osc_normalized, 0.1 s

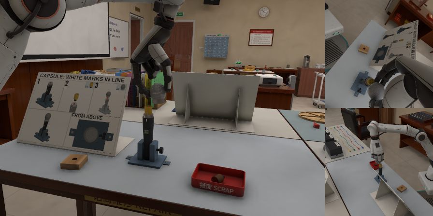R 639 -14 245, 10 -34 -93, -22 91 -36, 45, tips 21 34 176, 34 101 178, 9 100 178, -14 60 79, -31 59 72. Camera 40 -477 364, 78 58 -23, 60 -80 3

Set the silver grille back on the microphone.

[-0.032, 0.032, -0.004, 0.000, -0.003, 0.099, 0.55, 0.000, 0.000, 0.000, 0.000, 0.000, 0.000, 0.000, 0.000, 0.000, 0.000, 0.000, 0.000, 0.000, 0.000, 0.000]
